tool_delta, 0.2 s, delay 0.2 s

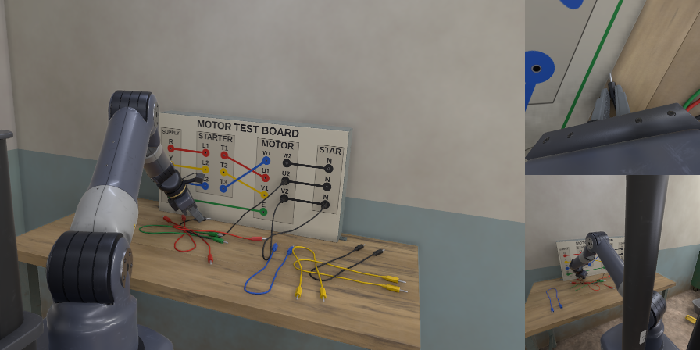R -182 484 1300, 46 78 42, 40 24 -88, 13. Base. Camera 503, 1 25 97, 100 -5 0

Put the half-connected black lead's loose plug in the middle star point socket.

R506500496501500500488 B500500500
